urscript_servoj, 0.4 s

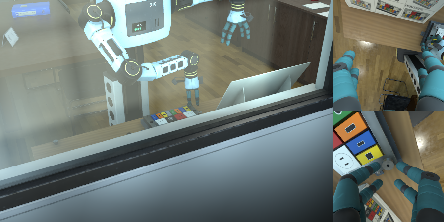R joints 43 -5 -89 86 -140 88 126, 289 138 66, 5 7 -100, -80 60 0, 27, tips 18 -22 131, 19 22 131, -19 19 130, -19 -19 131. L joints 118 98 -103 133 -83 103 -54, 322 361 337, 0 0 -100, 0 -100 0, 112, tips 19 66 131, 19 -66 131, -19 -66 131, -19 66 131. Torso joints 787. Base. Camera 1537 -896 966, -71 49 -51, 59 81 -3
servoj([0.7515, -0.0886, -1.5483, 1.5005, -2.4473, 1.5291, 2.2061]) # right
rq_move(193) # right
set_thumb([0.018, -0.022, 0.131]) # right
set_index([0.019, 0.022, 0.131]) # right
set_middle([-0.019, 0.019, 0.130]) # right
set_ring([-0.019, -0.019, 0.131]) # right
servoj([2.0523, 1.7021, -1.7923, 2.3149, -1.4403, 1.7988, -0.9371]) # left
rq_move(0) # left
set_thumb([0.019, 0.066, 0.131]) # left
set_index([0.019, -0.066, 0.131]) # left
set_middle([-0.019, -0.066, 0.131]) # left
set_ring([-0.019, 0.066, 0.131]) # left
set_torso([0.787])
set_base([0.000, 0.000, 0.0000])

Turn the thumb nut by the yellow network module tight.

servoj([0.9049, -0.0931, -1.6774, 1.4968, -2.2065, 1.4139, 1.3037]) # right
set_thumb([0.018, -0.021, 0.132]) # right
set_middle([-0.019, 0.021, 0.131]) # right
set_ring([-0.019, -0.020, 0.131]) # right
set_base([0.000, 0.000, 0.0001])
